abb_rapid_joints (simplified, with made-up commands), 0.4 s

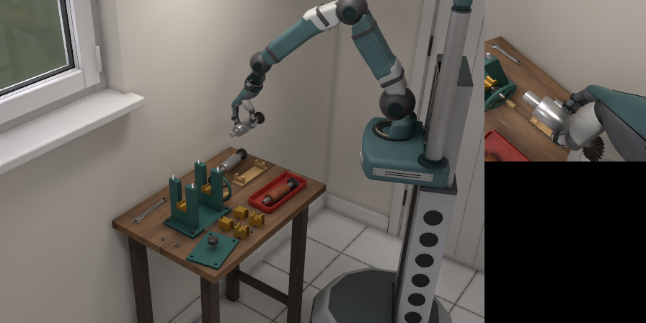R joints 6 25 108 31 22, 563 -23 228, -29 26 -92, 85 -39 -37, 35, tips 15 22 124, 24 72 125, 7 72 125. Torso joints 658. Base. Camera 168 1896 1266, 18 -84 -52, -98 -21 0
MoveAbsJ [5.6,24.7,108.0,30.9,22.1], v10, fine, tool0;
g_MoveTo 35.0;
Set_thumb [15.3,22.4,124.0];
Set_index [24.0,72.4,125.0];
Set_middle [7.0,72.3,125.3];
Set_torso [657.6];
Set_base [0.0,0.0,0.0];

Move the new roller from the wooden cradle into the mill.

MoveAbsJ [-3.3,30.5,95.3,42.8,30.3], v300, fine, tool0;
g_MoveTo 20.3;
Set_thumb [18.2,50.3,115.1];
Set_index [22.3,57.1,121.0];
Set_middle [6.1,56.9,119.9];
Set_base [0.1,0.0,0.0];
